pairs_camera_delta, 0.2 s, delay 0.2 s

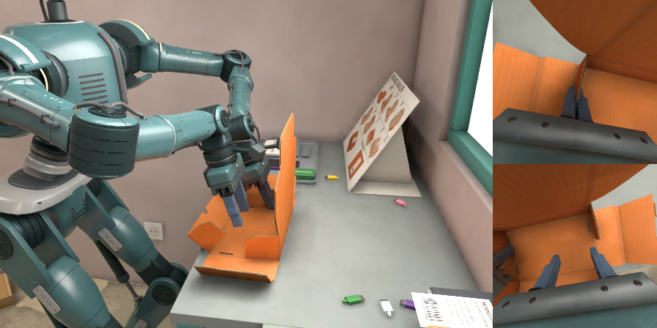R -13 105 914, 29 91 31, -21 37 -91, 56. L 63 100 1091, 40 88 26, -22 37 -90, 2. Base. Camera 519, -1 -93 -37

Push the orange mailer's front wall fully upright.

R: position x=-20 y=+13 z=-31 rotation rx=-5.0 ry=+8.3 rz=-20.5 grip=-14 | L: position x=+1 y=+10 z=+5 rotation rx=+0.6 ry=+0.2 rz=+0.8 grip=+1 | base forward=+0 left=+0 turn_left=+0.0
